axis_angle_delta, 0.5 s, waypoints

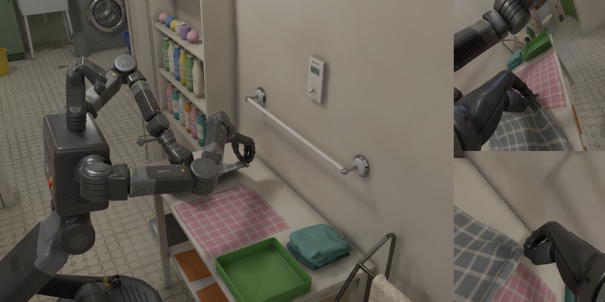R 655 -25 852, 3 -17 -99, 98 17 0, 0, tips 16 43 123, 22 56 126, 4 54 125, -12 49 122, -28 51 109. L 392 -31 852, 8 -23 -97, -30 92 -24, 0, tips 11 -52 119, 20 -45 123, 4 -59 128, -13 -48 122, -27 -50 109. Base. Camera -90 -1461 1841, 37 78 -50, 90 -44 -2

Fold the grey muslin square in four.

right position: 0.2 -2.7 0.1; rotation: 0.99 0.16 0.00 1.3; thumb: 0.1 1.0 -0.4; index: -0.1 -1.0 -0.4; middle: 0.0 -0.3 -0.2; ring: 0.0 0.1 0.0; little: 0.0 0.0 0.0
left position: 0.1 -1.8 0.1; rotation: 0.97 0.25 0.00 2.5; thumb: 0.8 -1.7 -0.9; index: 0.0 1.0 -0.5; middle: 0.1 1.4 -0.6; ring: 0.0 0.0 0.0; little: 0.0 0.0 0.0
base: 0.0 0.0 0.0
